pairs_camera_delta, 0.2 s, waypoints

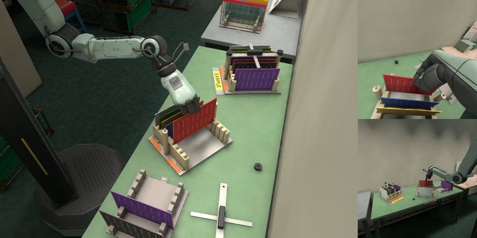R 58 -36 974, 35 57 74, 36 65 -67, 0, tips 19 50 147, 23 63 148, 8 54 76, -13 52 67. Base. Camera 901, -1 -68 -73

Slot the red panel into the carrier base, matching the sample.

position x=-1 y=+9 z=+8 thumb thumb_x=+7 thumb_y=+33 thumb_z=-17 index index_x=+6 index_y=-31 index_z=-17 middle middle_x=+0 middle_y=+0 middle_z=+0 ring ring_x=+0 ring_y=+0 ring_z=+0
